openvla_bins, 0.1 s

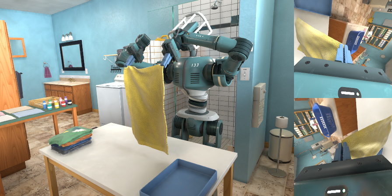R -108 -179 1086, -44 78 -45, 44 62 65, 3. L 79 -156 935, -43 78 -45, -45 -62 -65, 2. Base. Camera 1382, -5 -98 -20

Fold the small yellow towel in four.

119 133 120 128 128 128 15 119 133 120 129 128 127 0 128 128 128
